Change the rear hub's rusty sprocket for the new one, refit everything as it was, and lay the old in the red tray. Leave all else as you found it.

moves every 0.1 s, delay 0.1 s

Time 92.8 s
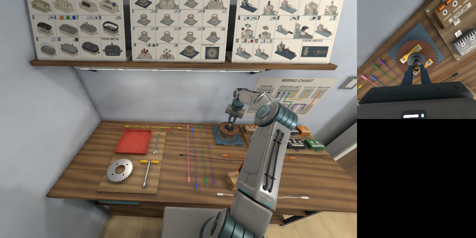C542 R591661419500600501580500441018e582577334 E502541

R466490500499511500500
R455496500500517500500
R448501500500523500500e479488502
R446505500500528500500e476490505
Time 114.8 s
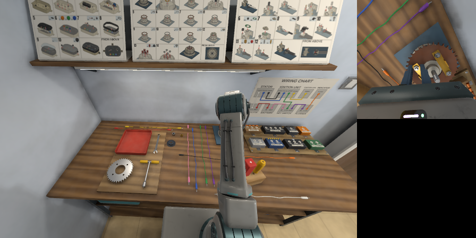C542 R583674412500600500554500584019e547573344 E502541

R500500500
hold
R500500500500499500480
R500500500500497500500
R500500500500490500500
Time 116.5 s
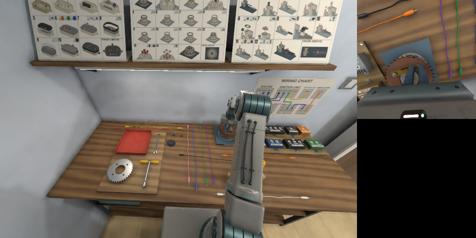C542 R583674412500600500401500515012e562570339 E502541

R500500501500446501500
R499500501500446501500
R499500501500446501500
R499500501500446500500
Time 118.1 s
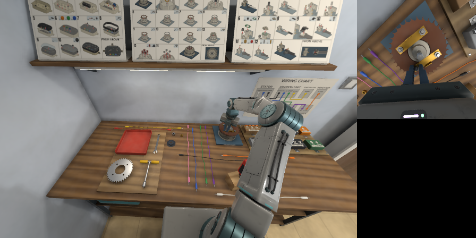C542 R583674412500600500583500444012e584576332 E502541

R499500500500506500506
R499500500500516500500
R500500500500528500500
R501500500501541500500e493496501
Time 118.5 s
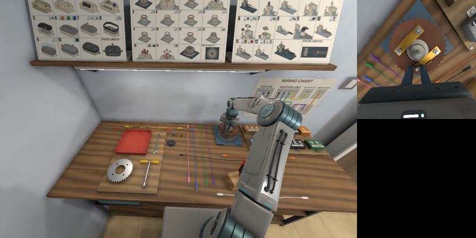C542 R582674412500600500572500431018e583576333 E502541

R501500500501550499500
R500500499500555500500
R499500500500556500500
R500500500500556500500
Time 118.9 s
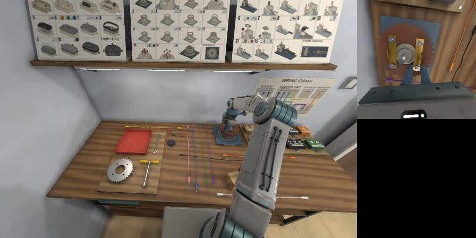C542 R583674412500600500506500400018e578573334 E502541

R500500500500556500500
R500499500500556500500
R500499500500556500500
R501500499500555499500
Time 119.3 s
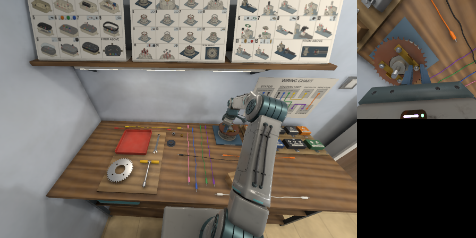C542 R582674412500600500438500421018e572571336 E502541

R500500499500555500500
R500500500500556500500
R500500500500556500500
R500500500500556500500
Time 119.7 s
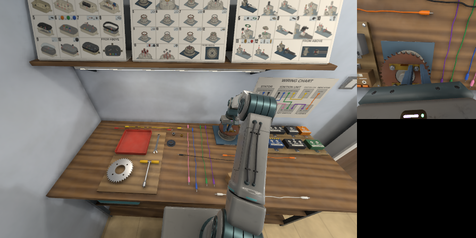C542 R583674412500600500400500492018e565570338 E502541

R500500500500556500500
R500500500500556500500
R500500500500555500500
R500500500500555500500
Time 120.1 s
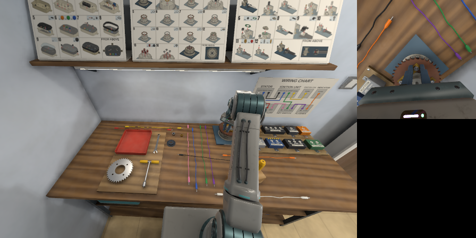C542 R583674412500600500427500568018e558570340 E502541

R500500500500556500500
R500500500500556500500
R500500500500556499500
R500500500500556499500
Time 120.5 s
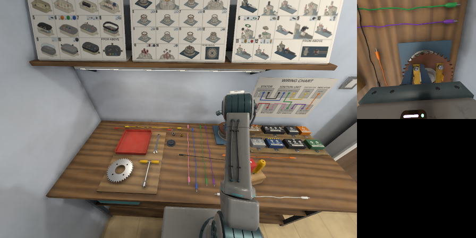C542 R583674412500600500501500600018e551572342 E502541

R500500500500554500500
R500500500500546500500
R500500500500537500500
R500499500500530500500
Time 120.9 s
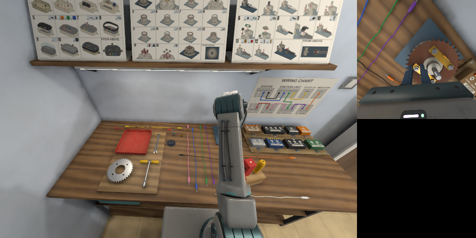C542 R583674412500600500575500567018e545574344 E502541

R500500499500522500482
R500500500
R501500500500498500500
R500500500500485500500
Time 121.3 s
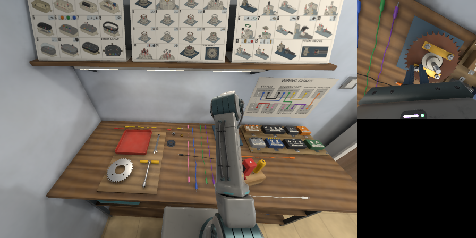C542 R583674412500600500589500546012e542575345 E502541

R500500500500473500500
R500500500500459500500
R500500500500449500500
R500500500500445500500
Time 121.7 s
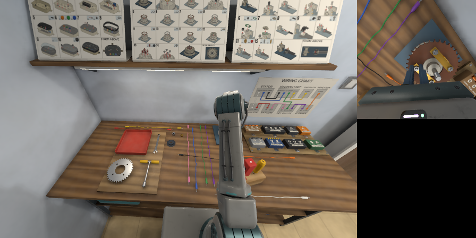C542 R583674412500600500558500581012e545574344 E502541

R500500500500445500500
R500500500500445501500
R500500500500444501500
R500500500500444501500
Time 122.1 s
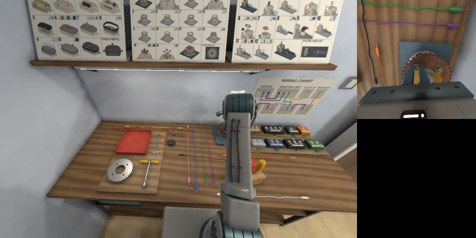C542 R583674412500600500491500600012e552571342 E502541

R500500500500444500500
R500500500500444500500
R500500500500444500500
R500500500500445501500
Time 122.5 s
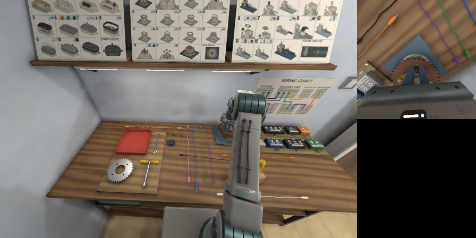C542 R583674412500600500414500551012e558570340 E502541

R500500500499445501500
R500500501500444500500
R500500501500444500500
R500500501500444500500
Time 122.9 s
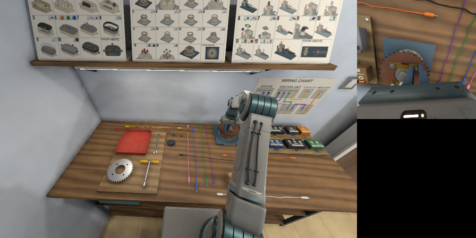C542 R583673411500600500402500482012e565570338 E502541

R499500500500444501500
R499500500500444501500
R499500500500445501500
R499500500500445500500
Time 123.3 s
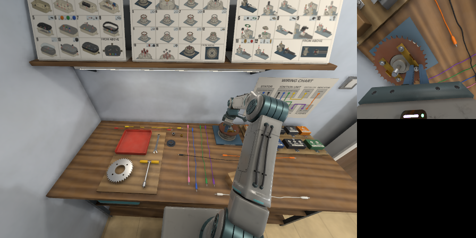C542 R583673411500600500456500410012e572571335 E502541

R499500500500444500500
R499500500499444501500
R499500500499444501500
R499500499500444501500
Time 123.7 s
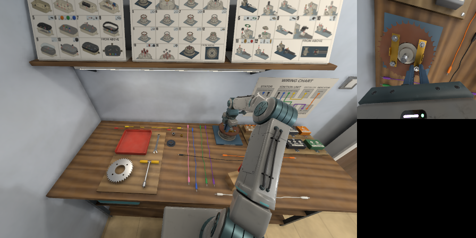C542 R583673412500600500536500407012e578573334 E502541

R499500499500448500500
R499500499500467500500
hold
hold
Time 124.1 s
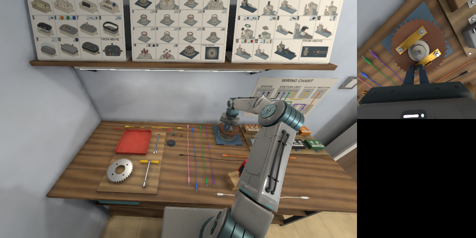C542 R583673412500600501583500444012e584575332 E502541

hold
R499501499499503501510
R499501499499507501506
R500500500500516500500
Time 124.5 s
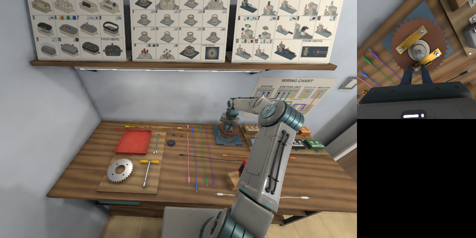C542 R583674412500600500581500442022e584576332 E502541

R500499500500527500500
R500500500500541500500
R500500500500551499500
R500500500500555499500e488495503
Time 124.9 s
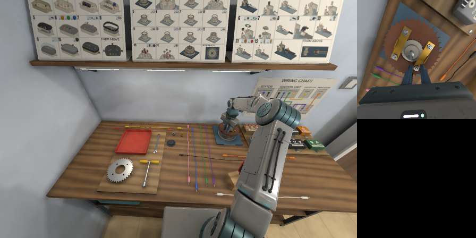C542 R583674412500600500546500411018e581574333 E502541

R500499500500556500500
R501500500500556500500
R500500500500556500500
R500500500500556500500
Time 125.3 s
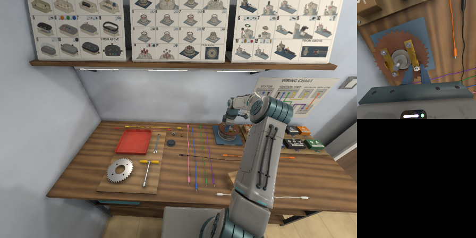C542 R583673412500600500475500403018e575572335 E502541

R501500500500556499500
R500500500500555499500
R499500500500555500500
R500499500500556500500
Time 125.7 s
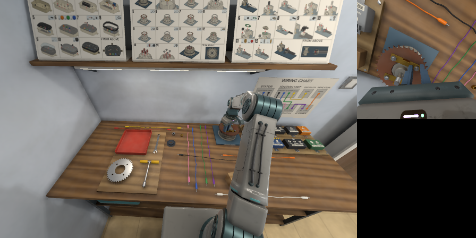C542 R583673412500600500408500462018e568571337 E502541

R501500500500556500500
R500500500500556499500
R500500500500556499500
R500499500500556500500
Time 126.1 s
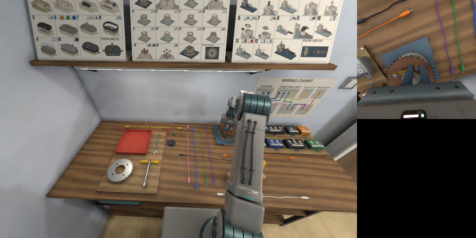C542 R583673412500600500406500533018e561570339 E502541

R500500500500556500500
R500500500500556500500
R500500500500555499500
R500500500500555499500
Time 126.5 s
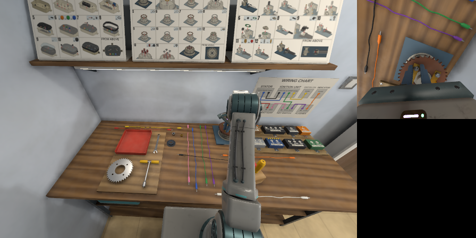C542 R583673412500600500461500592018e555571341 E502541

R500500500501556500500
R500500500501556500500
R500500499500554500500
R500500500500546500500
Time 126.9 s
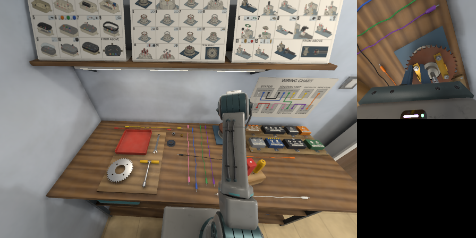C542 R583673412500600500550500587018e548572343 E502541

R500500500500538500500
R500500500500530500500
R500500500500522500482
hold
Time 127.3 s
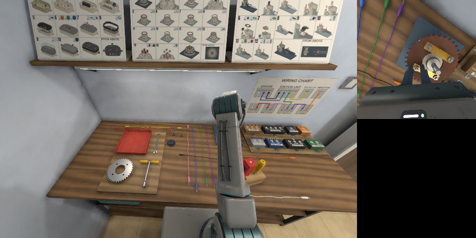C542 R583673412500600500587500550018e544574344 E502541

R500500500500498499500
R501500500500485499500
R501500500500473500500
R501500500500459500500
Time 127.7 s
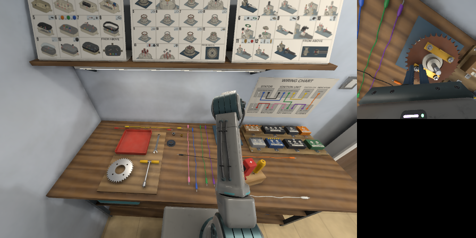C542 R583673412500600500585500553012e543574345 E502541

R501500500500449500500
R501500500500445501500
R501500500500444501500
R501500500500444500500
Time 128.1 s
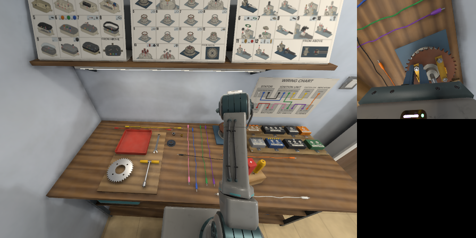C542 R583673412500600500521500598012e549572343 E502541

R501500500500445500500
R501500500500445500500
R501500501500444500500
R501500501500444500500
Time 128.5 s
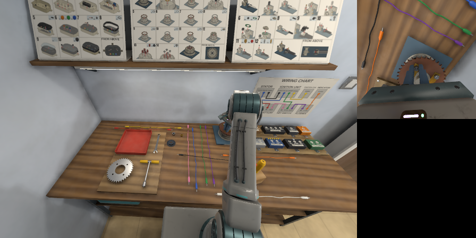C542 R583673412500600500443500582012e555570341 E502541

R501500501500444500500
R501500501500444500500
R500500501500444500500
R500500501500444500500
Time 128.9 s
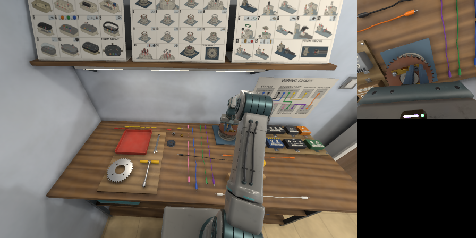C542 R583673412500600500403500523012e562570339 E502541

R500500501500444500500
R500500501500444501500
R500500501500444501500
R500500501500445500500
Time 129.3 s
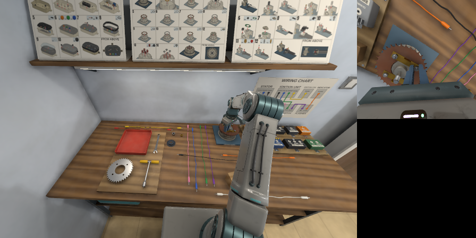C542 R583673412500600500424500436012e569570336 E502541

R500500500500445500500
R500500500500444500500
R500500500500444500500
R500500500500444500500
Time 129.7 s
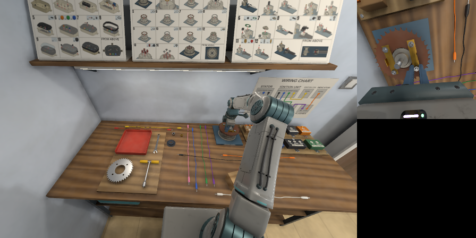C542 R583673412500600500485500401012e575572334 E502541

R499500500499444501500
R499500500499444501500
R499500500500448501500
R500500500500467500500
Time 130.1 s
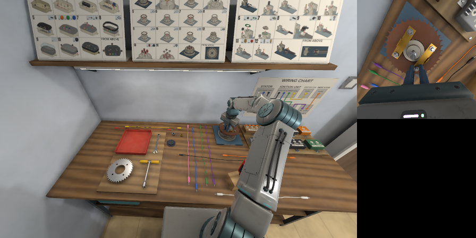C542 R583673412500600500570500429012e582575333 E502541

R500500500500488500500
hold
hold
R500500500500503500510
